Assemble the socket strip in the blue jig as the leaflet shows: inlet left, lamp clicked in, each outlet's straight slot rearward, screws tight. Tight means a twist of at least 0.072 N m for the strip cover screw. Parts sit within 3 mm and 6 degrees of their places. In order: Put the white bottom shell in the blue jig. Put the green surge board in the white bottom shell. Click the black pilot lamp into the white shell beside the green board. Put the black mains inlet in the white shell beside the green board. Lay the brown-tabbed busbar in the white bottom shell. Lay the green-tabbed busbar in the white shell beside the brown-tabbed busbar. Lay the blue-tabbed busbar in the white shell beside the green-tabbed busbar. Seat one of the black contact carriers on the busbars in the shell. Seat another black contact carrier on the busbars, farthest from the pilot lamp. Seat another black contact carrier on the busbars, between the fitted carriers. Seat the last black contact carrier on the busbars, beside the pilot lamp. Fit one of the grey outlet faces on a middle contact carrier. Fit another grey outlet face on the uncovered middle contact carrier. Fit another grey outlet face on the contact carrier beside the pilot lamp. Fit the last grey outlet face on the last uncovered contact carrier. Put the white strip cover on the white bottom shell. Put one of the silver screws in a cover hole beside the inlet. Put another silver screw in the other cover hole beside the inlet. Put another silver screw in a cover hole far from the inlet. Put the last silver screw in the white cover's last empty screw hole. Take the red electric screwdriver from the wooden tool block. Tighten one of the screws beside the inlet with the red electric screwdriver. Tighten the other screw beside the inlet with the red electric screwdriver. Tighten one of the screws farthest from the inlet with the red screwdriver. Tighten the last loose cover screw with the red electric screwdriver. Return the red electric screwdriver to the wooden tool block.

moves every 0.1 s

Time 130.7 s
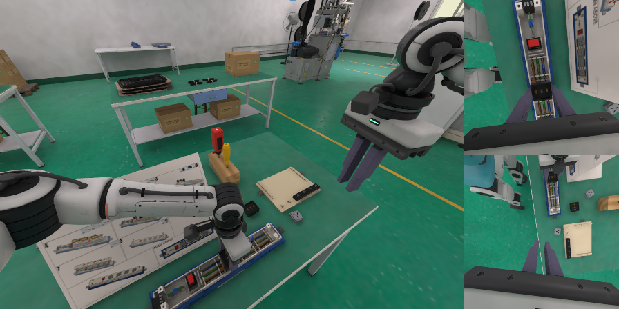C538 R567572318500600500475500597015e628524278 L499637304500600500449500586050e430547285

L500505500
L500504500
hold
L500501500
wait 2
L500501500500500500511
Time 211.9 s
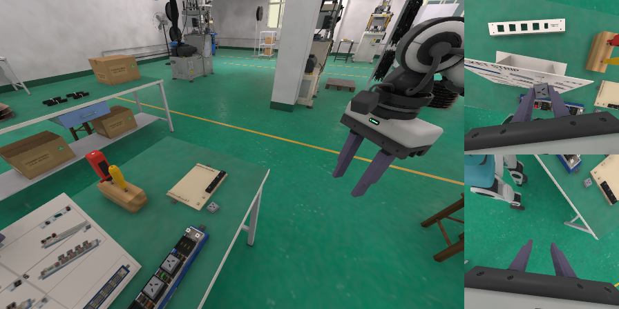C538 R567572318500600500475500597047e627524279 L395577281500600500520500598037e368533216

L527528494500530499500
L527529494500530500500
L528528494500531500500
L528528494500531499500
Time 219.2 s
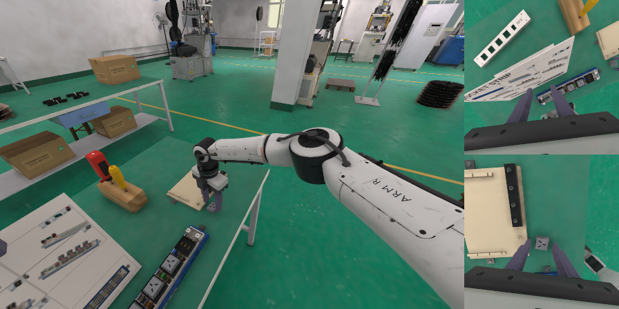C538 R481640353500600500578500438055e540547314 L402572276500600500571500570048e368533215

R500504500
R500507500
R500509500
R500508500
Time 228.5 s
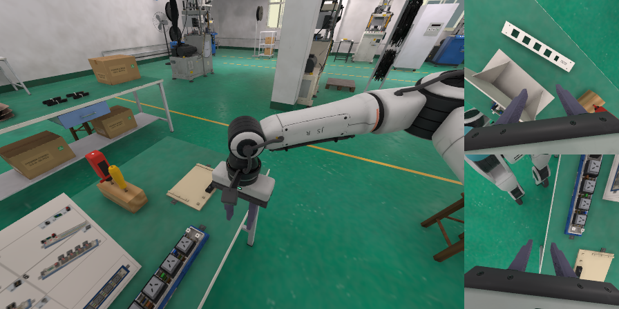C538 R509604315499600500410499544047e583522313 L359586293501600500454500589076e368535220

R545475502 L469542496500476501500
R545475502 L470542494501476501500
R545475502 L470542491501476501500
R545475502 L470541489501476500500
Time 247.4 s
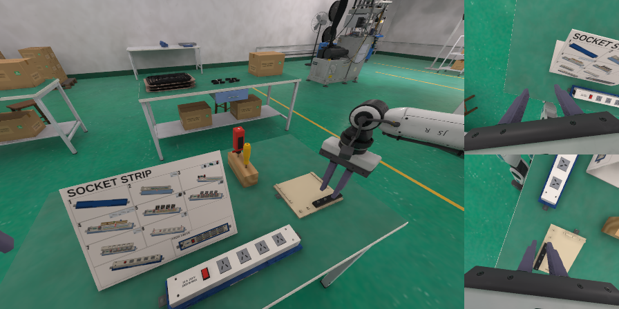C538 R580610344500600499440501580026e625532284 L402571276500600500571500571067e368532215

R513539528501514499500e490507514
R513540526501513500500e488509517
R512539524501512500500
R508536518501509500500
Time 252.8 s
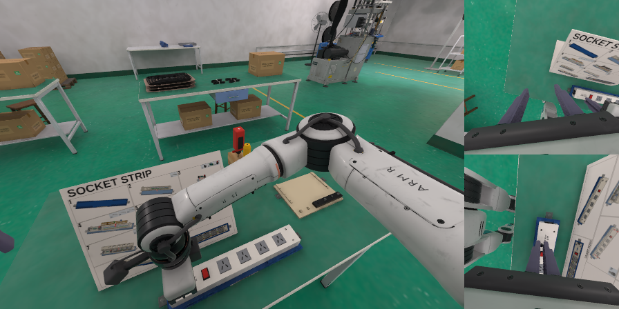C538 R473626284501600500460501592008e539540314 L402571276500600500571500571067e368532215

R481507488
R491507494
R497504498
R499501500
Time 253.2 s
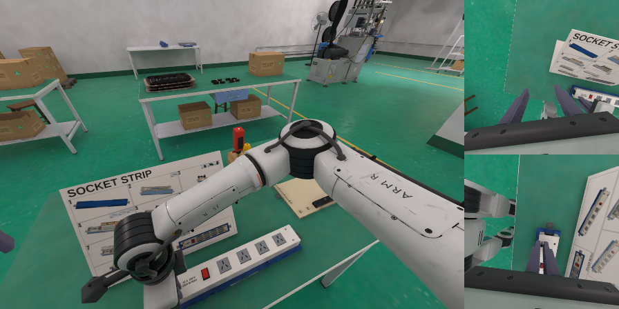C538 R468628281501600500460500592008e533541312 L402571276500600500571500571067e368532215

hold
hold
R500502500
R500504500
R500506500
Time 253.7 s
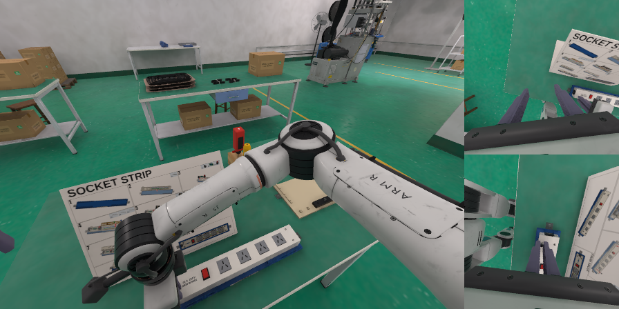C538 R468629281500600500460500592008e533542312 L402571276500600500571500571067e368532215

R500506500500499500500
R500505500
R500505500
hold
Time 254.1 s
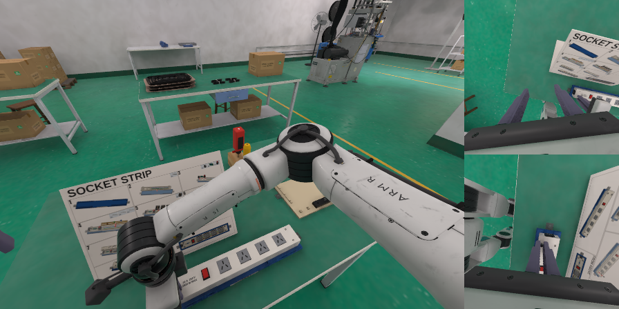C538 R468632281501600500459500591008e533543311 L402571276500600500571500571067e368532215

hold
hold
R500501500
R500502500
R500503500
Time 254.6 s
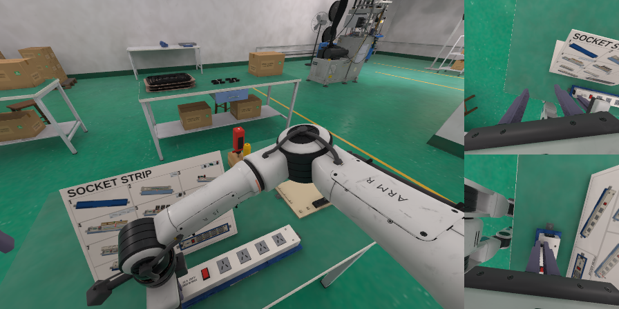C538 R468632281500600500459500591008e533544311 L402571276500600500571500571067e368532215

R500502500
R500501500
hold
hold
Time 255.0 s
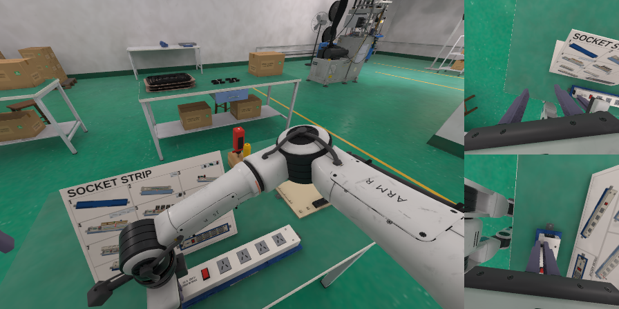C538 R468633281500600500459500591008e533544311 L402571276500600500571500571067e368532215

R500500500500500500511
hold
hold
hold
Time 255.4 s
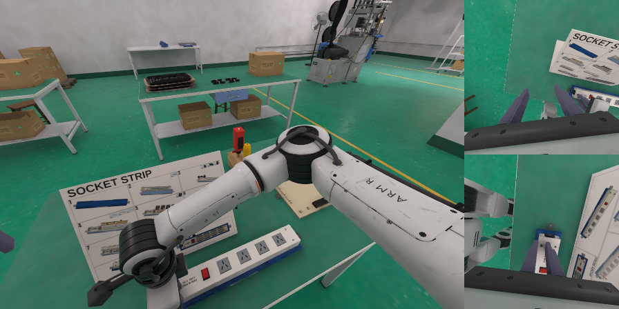C538 R468633281500600500459500591019e533544311 L402571276500600500571500571067e368532215

hold
hold
R500496500
R502491501
R508487505
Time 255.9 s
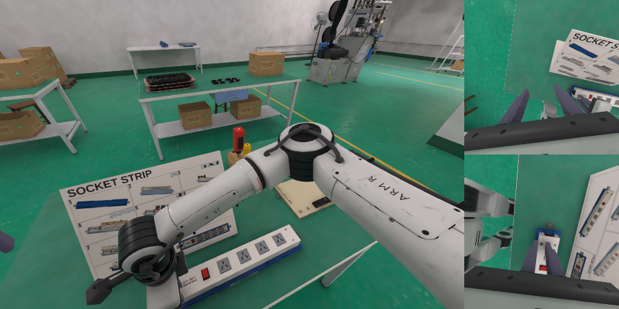C538 R468630281500600500459500591019e533543312 L402572276500600500571500571067e368532215

R517487511500500500508
R529491518
R539496524
R544499527
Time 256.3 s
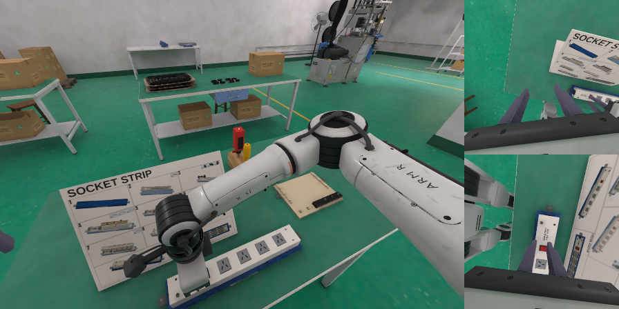C538 R482627290500600500459500591027e547539316 L402571276500600500571500571067e368532215

R546501528
R546502528
R546501528
R546501528
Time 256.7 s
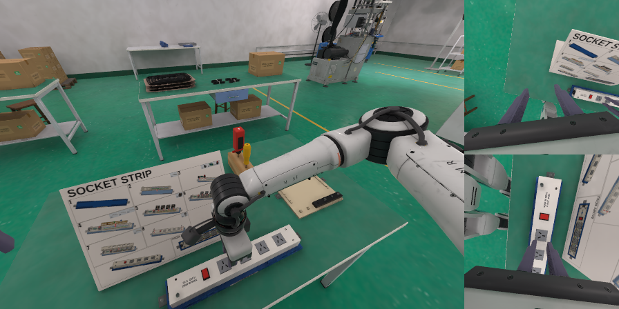C538 R502627303500600500459500591027e570537317 L402571276500600500571500571067e368532215

R546501528
R546501528e545493488
R546501529500501499500
R546501529
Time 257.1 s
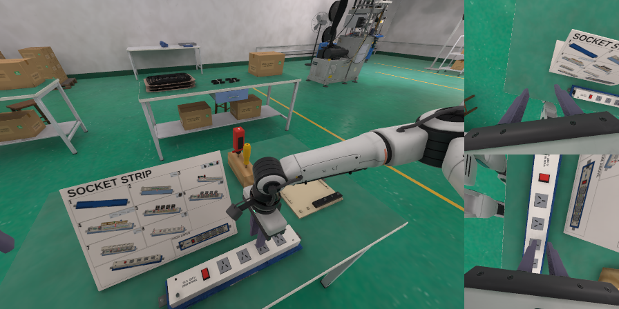C538 R522628315500600500460500592027e591535311 L402571276500600500571500571067e368532215

R546501528
R546501528
R546501528
R546501529e526499481
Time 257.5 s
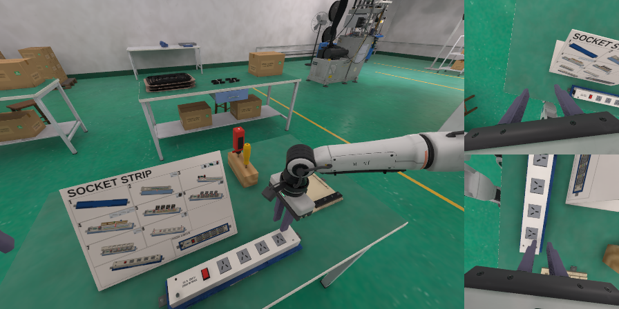C538 R543628328500600500460500592027e607536303 L402571276500600500571500571067e368532215

R546501529e522497483
R546500528
R546501528
R546501528
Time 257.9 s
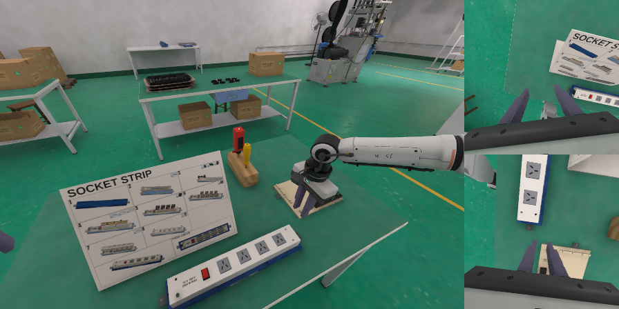C538 R563629341500600500460500592027e616535295 L402571276500600500571500571067e368532215

R546501528
R546501529
R545501528
R543502527501500500500
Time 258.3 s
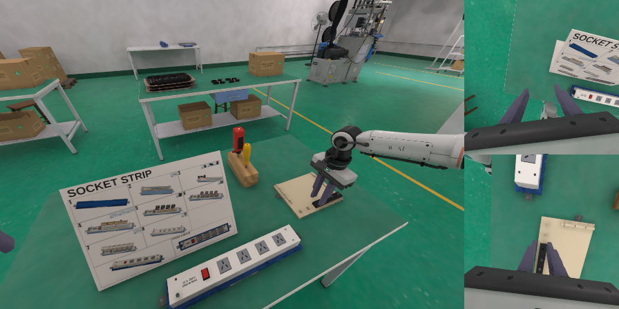C538 R583629353500600499460500592027e619537292 L402571276500600500571500571067e368532215

R540505525e497501503
R531511519
R520515513
R510517506
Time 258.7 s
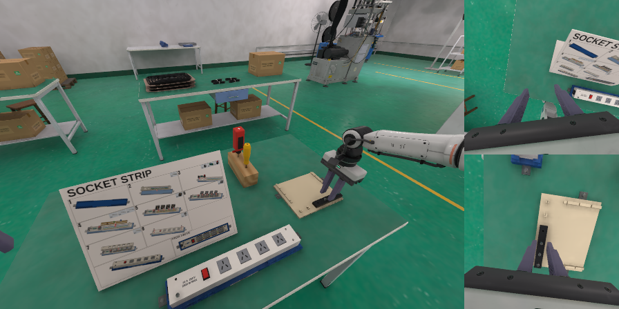C538 R595634361499600500460500592027e617538294 L402571276500600500571500571067e368532215

R503514502
hold
R500502500
hold
hold
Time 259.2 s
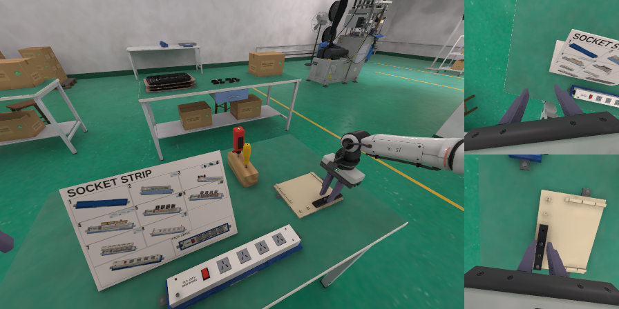C538 R595637361500600500460500592027e616540295 L402571276500600500571500571067e368532215

hold
R500501500
R499503499
R499505499
R500507500
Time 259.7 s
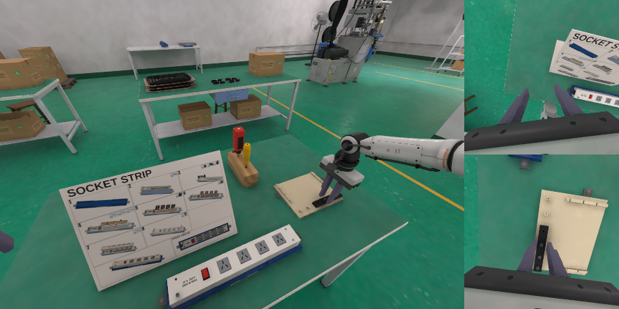C538 R594639361500600500460500592027e616540295 L402571276500600500571500571067e368532215

hold
R500502500499500500500
hold
R499500500500500500473
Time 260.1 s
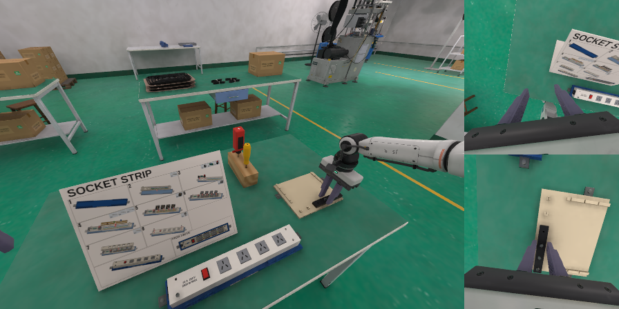C538 R595640361500600499460501592027e615541296 L402571276500600500571500571067e368532215

hold
hold
hold
hold
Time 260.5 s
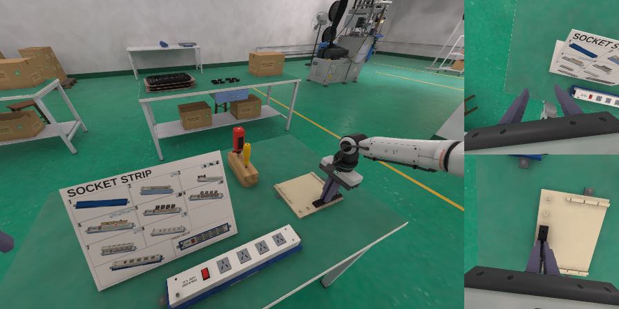C538 R594639361500600500460500592008e615541296 L402571276500600500571500571067e368532215

hold
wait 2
R500497500
R500493500
R500485500
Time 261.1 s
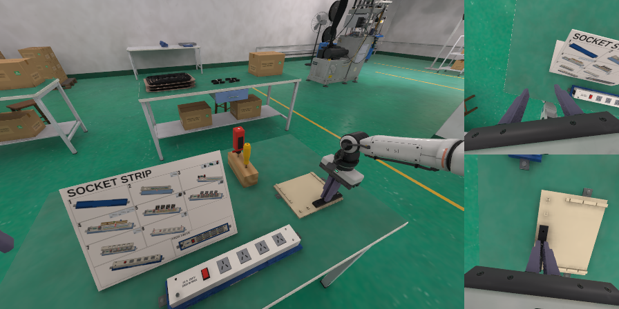C538 R594637361500600500460500592008e616540295 L402571276500600500571500571067e368532215

R499478499
R494474496
R485474492
R473482485
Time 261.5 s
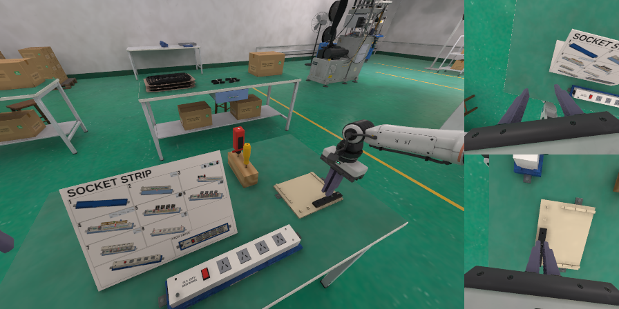C538 R590626358500600500460500592008e618537293 L402571276500600500571500571067e368532215

R463491480
R457497478e498494502
R455499476e495494506
R454500476
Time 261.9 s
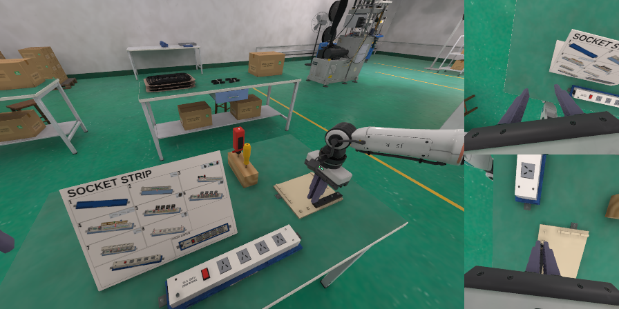C538 R571625348501600500460500592008e618535293 L402571276500600500571500571067e368532215

R454501475
R454501475
R454500476
R454500476
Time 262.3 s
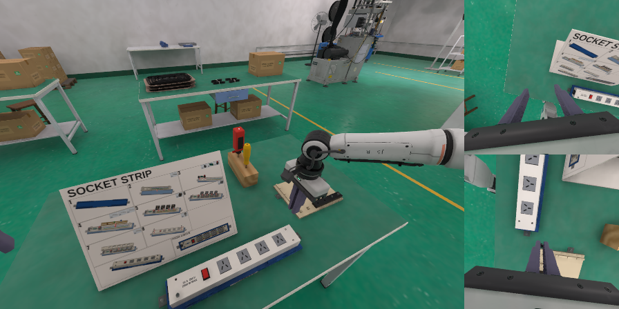C538 R551625337500600500460500592008e612534298 L402571276500600500571500571067e368532215

R454500476e477496518
R454500476
R455499476
R454500475
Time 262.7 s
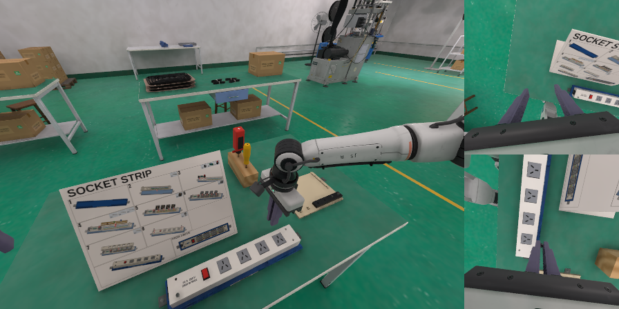C538 R531625326501600500460500592008e601533306 L402571276500600500571500571067e368532215

R454500475
R454500476
R455500476e460499515
R454500476
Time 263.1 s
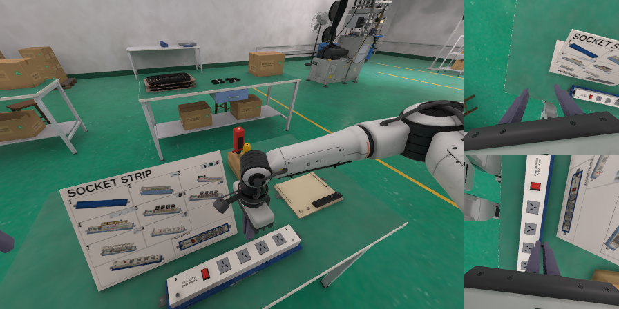C538 R511625315501600500460500592008e584534314 L402571276500600500571500571067e368532215

R454500476
R454500476
R454500476
R454500475
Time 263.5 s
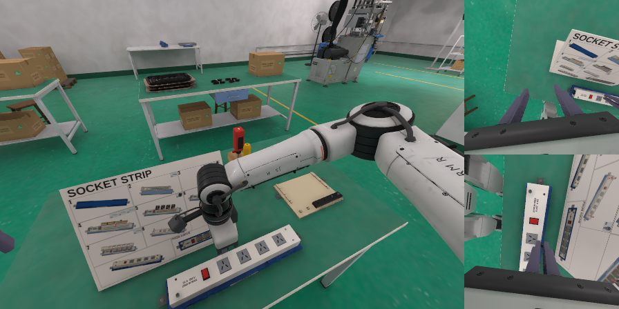C538 R491625304501600500460501592008e564536317 L402571276500600500571500571067e368532215

R455500476
R454500476e452502495
R455500476
R461503479
